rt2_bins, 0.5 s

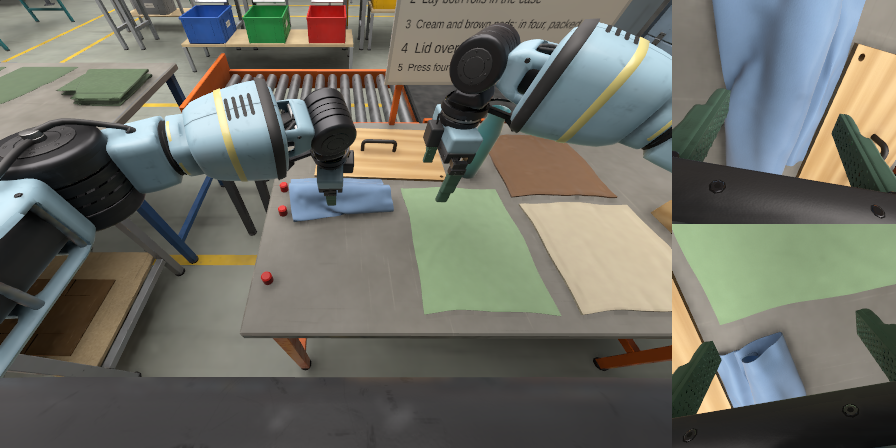R 577 -205 141, -1 -1 -100, -100 1 1, 110. L 609 11 90, 38 -1 -93, 93 0 38, 84. Base. Head 0 53. Camera 197 0 478, 60 0 -80, 0 -100 0

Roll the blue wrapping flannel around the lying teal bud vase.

0 128 128 128 128 128 128 0 141 127 95 128 152 128 80 128 128 128 128 128
